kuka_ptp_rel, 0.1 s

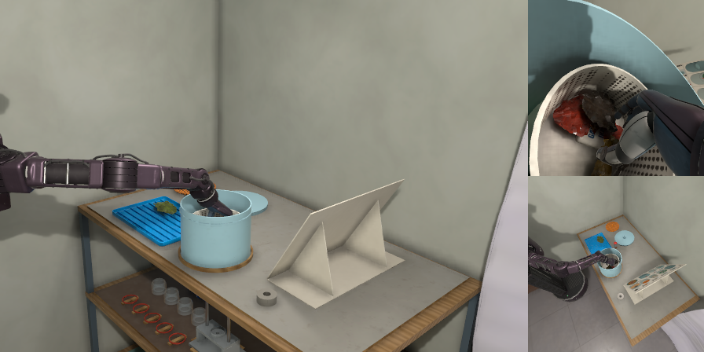R joints 99 60 -120 68 85 -45 35, 575 -439 91, -11 4 -99, 93 -34 -11, 33, tips 12 8 105, 12 71 105, 6 37 63, -8 34 55, -18 33 50. Torso joints 621. Base. Camera -495 -1524 835, 72 61 -34, 66 -75 4

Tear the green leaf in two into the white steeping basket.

PTP_REL {A1 2.11, A2 1.31, A3 0.53, A4 2.23, A5 -1.54, A6 -1.38, A7 1.00}
GRIP(55.8)
SET_thumb({thumb_x 0.1, thumb_y -6.4, thumb_z -2.1})
SET_index({index_x 0.0, index_y 3.3, index_z -1.0})
